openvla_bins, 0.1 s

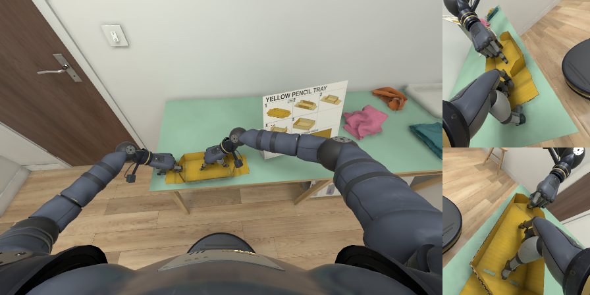R -36 94 747, -1 57 82, -99 11 -8, 76, tips 15 -17 120, 15 106 123, 6 44 74, -10 40 66, -21 39 60. L -233 121 743, 6 56 82, -99 15 -3, 29, tips 16 -17 107, 16 -78 108, 6 -44 75, -10 -40 66, -22 -39 60. Base. Head 0 55. Camera 675, 0 -58 -82

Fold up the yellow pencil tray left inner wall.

128 128 128 128 128 128 194 128 128 128 128 128 128 128 128 128 128 128 128 128 128 128 128 127 126 128 128 128 76 128 128 128 128 128 128 128 128 128 128 128 128 128 128 128 128 128 128 128 128
